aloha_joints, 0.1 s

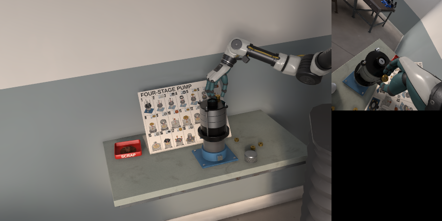R joints 23 46 88 68 -82 -37, 494 -432 279, 0 0 -100, 78 63 -1, 27, tips 15 25 124, 23 67 125, 6 68 125, -10 40 66, -21 39 59. Torso joints 446. Base. Camera 247 947 880, 31 -85 -43, -95 -30 -9
[0.395, 0.803, 1.543, 1.189, -1.438, -0.650, 0.29, 0.015, 0.025, 0.124, 0.023, 0.067, 0.125, 0.006, 0.068, 0.125, -0.010, 0.040, 0.066, -0.021, 0.039, 0.059, 0.446, 0.000, 0.000, 0.000]

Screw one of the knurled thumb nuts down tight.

[0.623, 0.711, 1.263, 1.236, -1.743, -1.169, 0.29, 0.015, 0.025, 0.124, 0.024, 0.067, 0.125, 0.006, 0.068, 0.125, -0.010, 0.040, 0.066, -0.021, 0.040, 0.059, 0.446, 0.000, 0.000, 0.000]
